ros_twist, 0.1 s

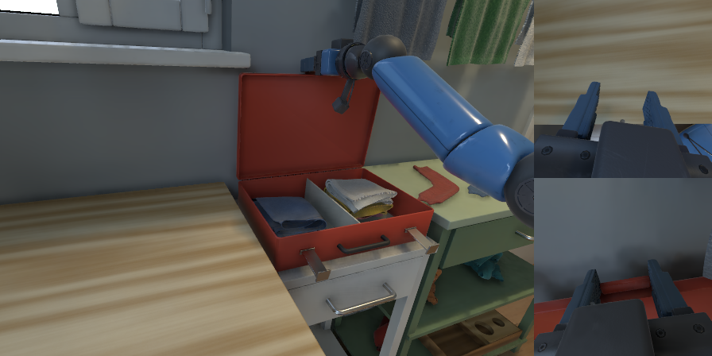R 768 -559 1060, 86 -48 -13, -49 -87 0, 60. L 498 197 880, 56 -16 -81, -62 -73 -29, 55. Base. Camera 365 111 1103, 57 -71 -41, -76 -64 5

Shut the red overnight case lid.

right_twist: {linear: {x: -0.111, y: 0.062, z: -0.014}, angular: {x: 0.00, y: 0.07, z: 0.00}}
right_gripper: {position: 0.050}
left_twist: {linear: {x: 0.000, y: 0.000, z: 0.000}, angular: {x: 0.00, y: 0.00, z: 0.00}}
left_gripper: {position: 0.055}
cmd_vel: {linear: {x: 0.000, y: 0.000}, angular: {z: 0.00}}
